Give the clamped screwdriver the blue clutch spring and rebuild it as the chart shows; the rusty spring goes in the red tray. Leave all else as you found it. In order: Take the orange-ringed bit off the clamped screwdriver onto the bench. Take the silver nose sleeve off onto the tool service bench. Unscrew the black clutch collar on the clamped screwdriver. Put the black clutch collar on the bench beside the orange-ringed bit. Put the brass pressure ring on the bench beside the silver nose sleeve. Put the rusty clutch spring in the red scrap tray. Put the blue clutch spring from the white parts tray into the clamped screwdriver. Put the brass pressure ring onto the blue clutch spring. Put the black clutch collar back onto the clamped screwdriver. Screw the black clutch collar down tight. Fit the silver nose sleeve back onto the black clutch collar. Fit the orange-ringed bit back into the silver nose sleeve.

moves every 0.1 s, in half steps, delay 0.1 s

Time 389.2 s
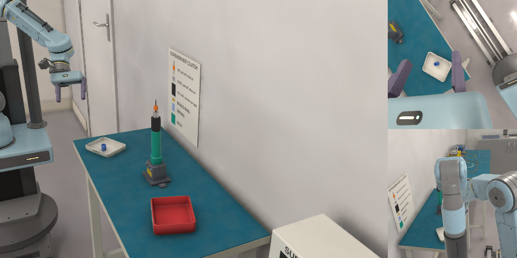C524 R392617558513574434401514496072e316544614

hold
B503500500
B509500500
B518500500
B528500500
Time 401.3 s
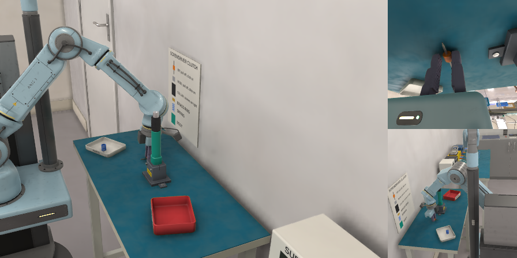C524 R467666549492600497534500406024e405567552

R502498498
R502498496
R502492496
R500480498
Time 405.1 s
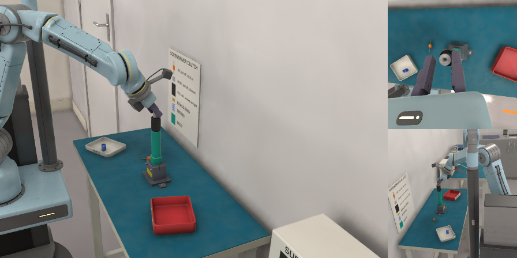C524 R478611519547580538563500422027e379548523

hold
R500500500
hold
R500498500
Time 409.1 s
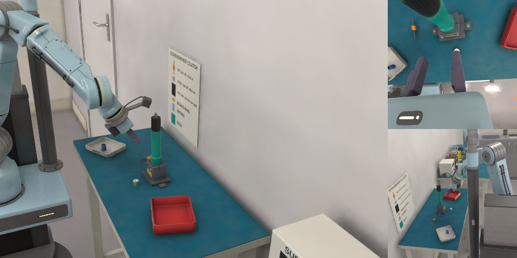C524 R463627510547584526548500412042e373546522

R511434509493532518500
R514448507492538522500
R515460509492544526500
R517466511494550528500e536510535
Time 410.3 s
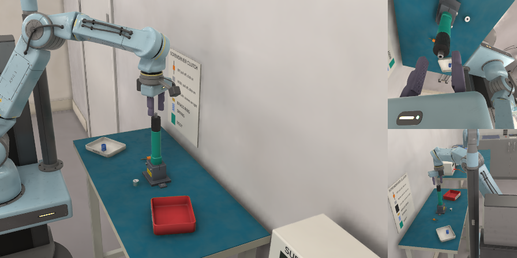C524 R473612517500600500451500413042e394556538

R500544500
R500526500
R500512500
hold
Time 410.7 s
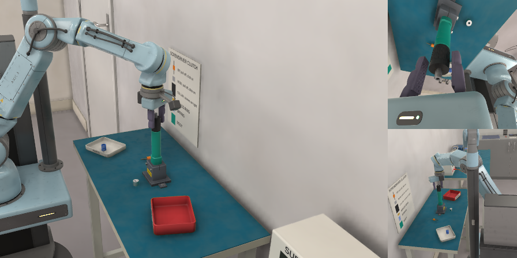C524 R473620517500600500451500413042e396557539

hold
R502498506500500500460
R505498508500496500460
R508498505500474500460
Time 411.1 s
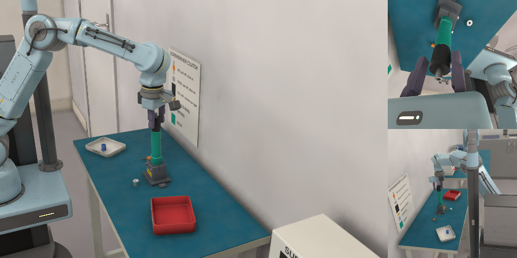C524 R474620517500600500451500413039e396557539

R506500498500448500500
R508500499500420498500
R510498499502400498500
R512498501502392498500
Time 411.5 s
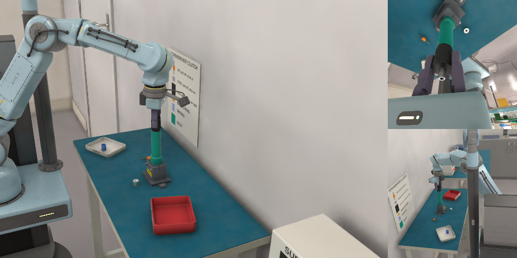C524 R476620518500600499495499400027e397557537

R510498503502390498500
R510498505502390498500
R508498507504390500500
R505498508504390500500
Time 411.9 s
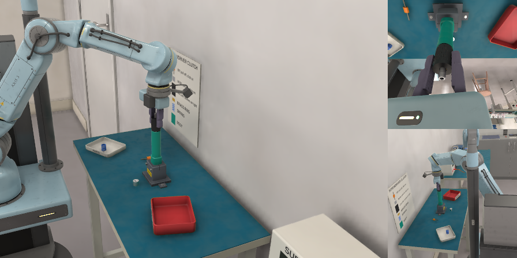C524 R478620519500600499570499429027e398558532

R503496510504390500500
R501496510504390500500
R499496510504390500500
R495496510504390500500
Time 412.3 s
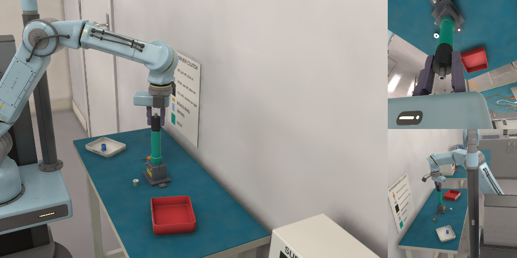C524 R479620521500600499600500505027e398557527

R493496508502392500500
R491494507502390500500
R492494505502390500500
R490494503502392500500
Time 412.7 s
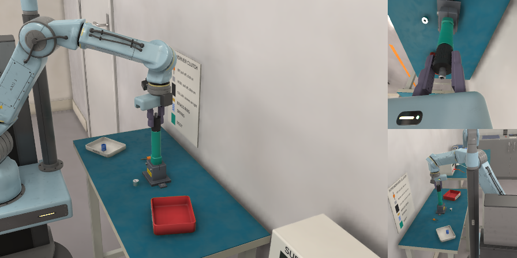C524 R478620524500600500564500577027e397557523

R488494501502394500500
R488494499502394500500e489496489
R488494497502394500500
R488492495502396500500
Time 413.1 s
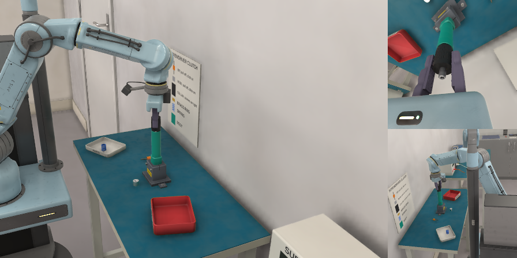C524 R475620524500600499479501598027e395556520

R490492493502396500500
R491492491504396500500
R493492489504394500500
R495492488504396500500
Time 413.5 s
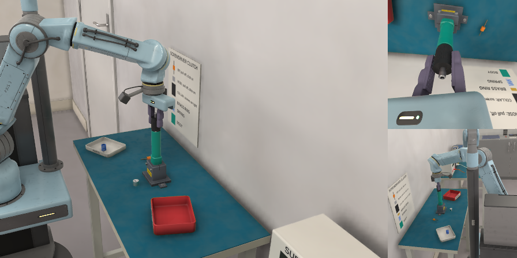C524 R473620523500600499422500563027e393555517

R497492488504398500500
R499492488504400500500
R501492488504402500500
R503492488504402500500
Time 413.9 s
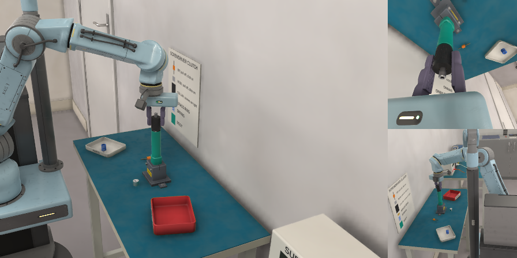C524 R472620521500600499400500491027e393555512

R505492488504400500500
R505492490502404500500
R505492492502416500500
R504492494502436500500
